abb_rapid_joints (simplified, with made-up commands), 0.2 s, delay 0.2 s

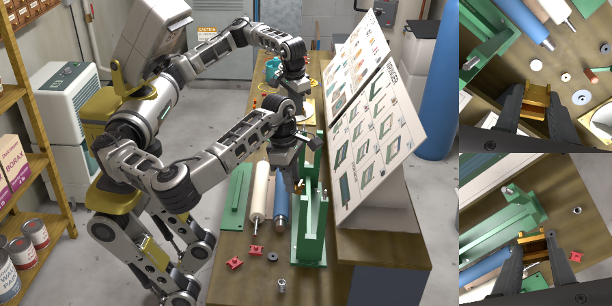R joints 103 40 -82 92 91 -100 -115, 504 -192 270, 21 -2 -98, -22 -97 -3, 29. L joints 117 39 -102 92 -76 96 -92, 477 201 263, 8 9 -99, -60 80 2, 29. Torso joints 358. Base. Camera 551 -1046 949, -19 80 -57, 98 21 -3
T_ROB_R: MoveAbsJ [103.4,40.2,-81.9,91.7,90.8,-99.8,-115.3], v10, fine, tool0;
T_ROB_R: g_MoveTo 28.9;
T_ROB_L: MoveAbsJ [117.3,39.4,-102.0,92.4,-75.8,95.8,-92.4], v10, fine, tool0;
T_ROB_L: g_MoveTo 28.9;
Set_torso [357.6];
Set_base [0.0,0.0,0.0];

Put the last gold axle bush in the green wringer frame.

T_ROB_R: MoveAbsJ [103.8,35.7,-81.5,80.4,88.3,-96.4,-140.0], v300, fine, tool0;
T_ROB_R: g_MoveTo 25.5;
T_ROB_L: MoveAbsJ [115.6,29.8,-98.2,84.8,-80.6,89.7,-118.9], v200, fine, tool0;
T_ROB_L: g_MoveTo 24.8;
